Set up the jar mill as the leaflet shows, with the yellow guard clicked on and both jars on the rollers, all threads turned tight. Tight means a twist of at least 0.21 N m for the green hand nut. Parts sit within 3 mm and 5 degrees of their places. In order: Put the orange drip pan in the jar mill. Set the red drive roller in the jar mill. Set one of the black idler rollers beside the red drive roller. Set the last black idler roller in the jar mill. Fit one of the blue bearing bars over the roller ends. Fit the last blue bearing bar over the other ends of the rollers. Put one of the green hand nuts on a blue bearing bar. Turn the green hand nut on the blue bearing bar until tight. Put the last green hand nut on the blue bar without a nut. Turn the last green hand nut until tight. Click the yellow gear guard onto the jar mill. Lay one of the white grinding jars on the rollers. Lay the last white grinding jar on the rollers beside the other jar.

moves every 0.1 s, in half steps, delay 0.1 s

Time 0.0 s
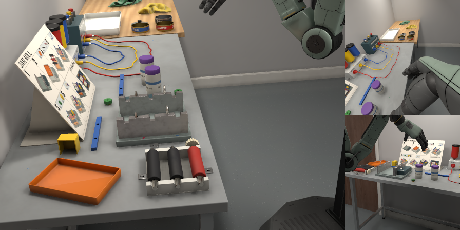C527 R525587624437575482497521598115t519487648i527625649m505626650r484626645e611605570

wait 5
Ri501500500r500497500
Ri502500500m501500500r500471500
Ri503500500m502500500r501436480
Rm503500500r502432450
Rr503457443
Rr502487461
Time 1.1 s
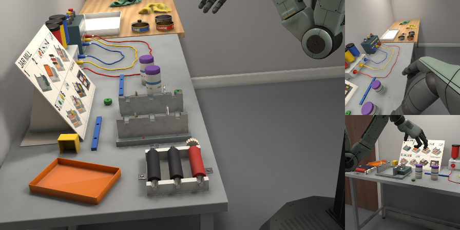C527 R525587624437575482497521598115t519487648i530625649m507626650r485561623e611605570

hold
Rr500500493
Rr500500495
R500510500e500512500
R500528500e500528500
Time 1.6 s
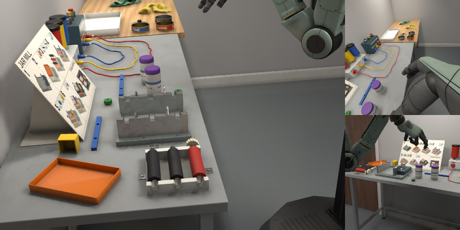C527 R525587624437575482497521598115t519487647i530625649m508626650r487548581e611605570

R499542498e503540498
R499548498e506542495
R500546500e505542496
R500538500e498540501
R500522500e491534507
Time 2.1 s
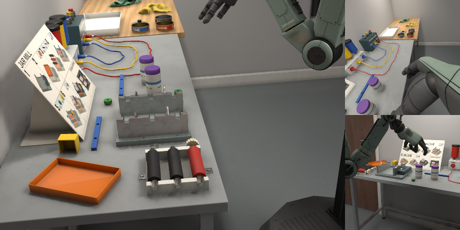C527 R525598624437575482497521598115t519487647i530625649m508626650r487548580e612615569

hold
R500500500
hold
hold
hold
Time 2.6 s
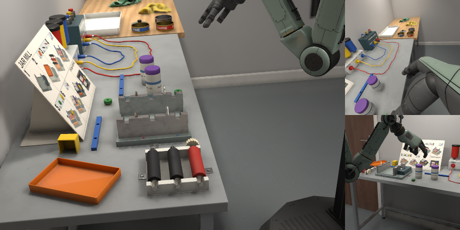C527 R525601624437575482497521598115t519487647i530625649m508626650r487548580e610619570

R491504479503500500500t500503501i500494501m500497500
R484508457508502501500t500506501i500491501m500493500
R481510446515506503500t500509501i500489500m500491500
R481512446521506504500t500510500i500490500m500490500
R482512448524506504500t500510500i500490500m500490500
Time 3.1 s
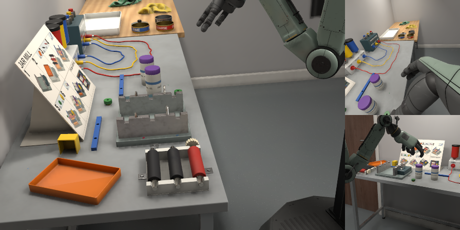C527 R522603617436576488499515599104t520493649i530615650m508619650r487548580e615620565

R482512448525506506500t500510500i500490500m500489500
R481512446523504507500t500511500i500490500m500489500
R479512440525502509500t500511500i500490500m500489500
R474516431523498510500t500511500i500490500m500489500
R472518425520494510500t500510500i500489500m500489500
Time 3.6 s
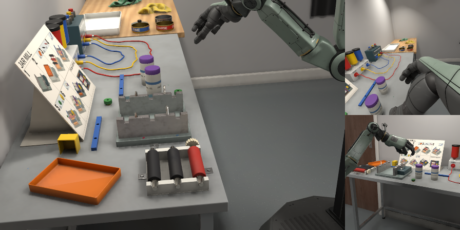C527 R517605603432573509504491599071t520510649i530599650m508602650r487548580e627620560

R467520416519486508500t500510500i500489500m500489500
R461524401516478508500t500509500i500489500m500489500
R456526392511472507500t500509500i500489500m500490500
R456526392508468507500t500510500i500494500m500490500
R454526393507468505500t500510500i500495500m500495500
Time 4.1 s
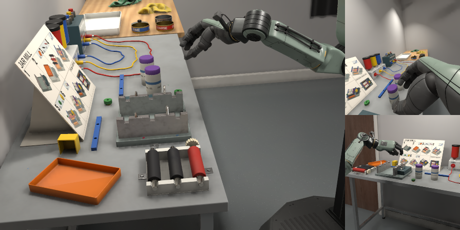C527 R507611577425565511491473596038t520525649i530581650m508584650r487548580e632620563

R454528393507468502500t500504500m500496500
R454528393506466501500t500504500
R454526393507466502500t500504499i500497499m500497499
R453526395507468502500t500502500i500501500m500499500
R453526395507470502500i500501500
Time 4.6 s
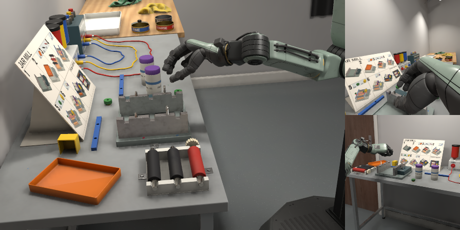C527 R494618546422562493464465586022t520535649i530576650m508577650r487548580e626620562

R453528395508470501500
R453528395510472500500
R452526393512472499500
R449526393513474494500
R447528394519478488500
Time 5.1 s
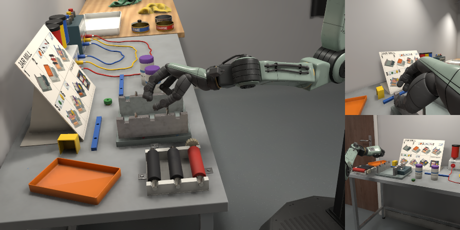C527 R481626515426563478443457570022t520535649i530577650m508577650r487548580e614620555

R449528393525480483500
R451524399531482475500
R453522407534488468500
R457520419534492468500
R463518430532494470500
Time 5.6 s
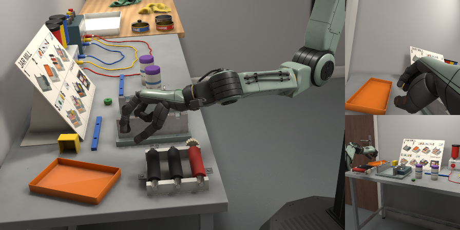C527 R469635487442580486424454547022t520535649i530577650m508577650r487548580e593613538

R467518439531496471500
R472518448526498475500
R477520455520500480500
R479520463514500486500
R482522471508498491500
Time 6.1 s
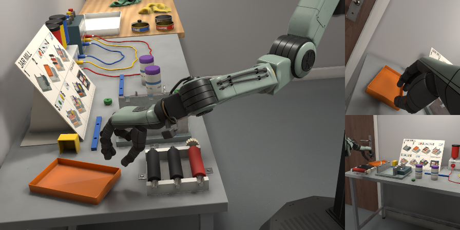C527 R461641471464593508413464534022t520535649i530577650m508577650r487548580e574597518

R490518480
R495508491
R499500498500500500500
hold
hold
